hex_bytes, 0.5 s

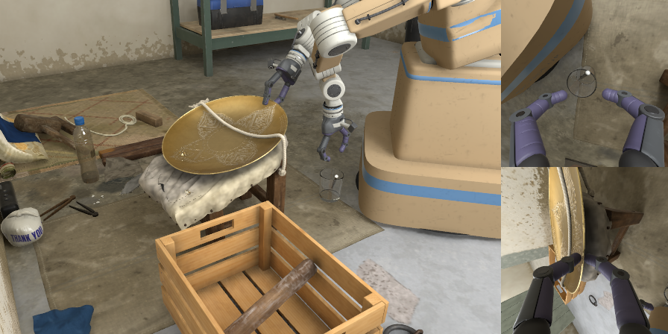R 56 461 1253, -52 68 -51, 48 73 48, 3, tips 0 -13 147, 0 7 146. L 270 628 1229, 14 99 7, -74 15 -66, 51, tips 0 34 135, 0 -33 136. Camera 807, 0 48 88, 100 0 0

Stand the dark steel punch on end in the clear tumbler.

800800800800800800C928007907FF80088E80C97F9BB3BB80080080088C8007F080180080F7FE
